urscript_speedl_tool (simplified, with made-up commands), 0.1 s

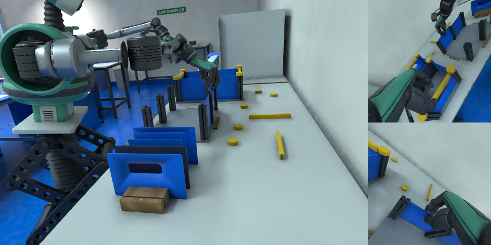R 87 252 1054, 8 100 -2, 97 -8 -25, 0, tips 15 40 124, 24 53 125, 6 54 125, -10 42 56, -22 42 51. L -73 176 1431, 0 100 -1, -81 0 59, 26, tips 15 -26 124, 23 -67 126, 6 -67 125, -10 -40 66, -21 -39 59. Base. Camera 1184, -4 35 93, 100 10 0

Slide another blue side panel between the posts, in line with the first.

right: speedl(in_tool([0.005, -0.004, 0.040, 0.00, 0.00, 0.00]), a=5)
right: rq_move(255)
right: set_thumb([0.000, 0.000, 0.000])
right: set_index([0.000, 0.000, 0.000])
right: set_middle([0.000, 0.000, 0.000])
right: set_ring([0.000, 0.000, 0.000])
right: set_little([0.000, 0.000, 0.000])
left: speedl(in_tool([0.000, 0.000, 0.000, 0.00, 0.00, 0.00]), a=5)
left: rq_move(186)
left: set_thumb([0.000, 0.000, 0.000])
left: set_index([0.000, 0.000, 0.000])
left: set_middle([0.000, 0.000, 0.000])
left: set_ring([0.000, 0.000, 0.000])
left: set_little([0.000, 0.000, 0.000])
set_base([0.000, 0.000, 0.00])
